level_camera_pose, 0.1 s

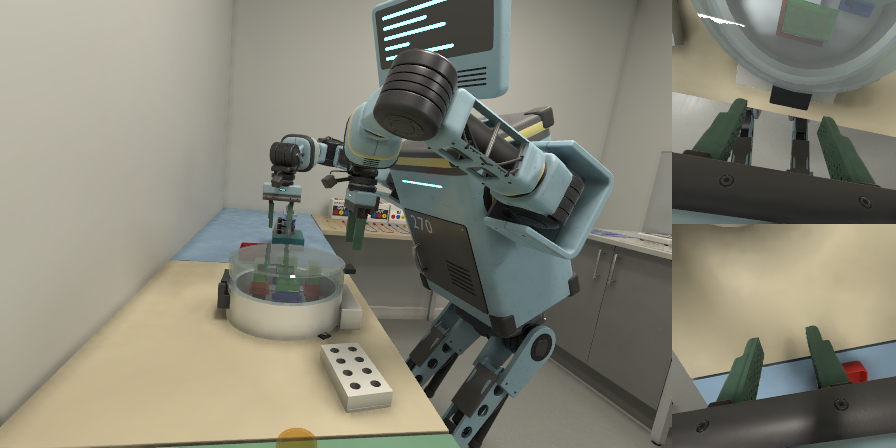R -152 195 1041, 0 100 0, -98 0 -17, 41. L 59 174 814, -4 100 0, -17 0 98, 68. Base. Camera 366, 2 17 99, 99 -10 0
R462549510500600500402500483041 L515544453496600500483500598068 B500500500

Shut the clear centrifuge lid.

L513539442497600500483500598068
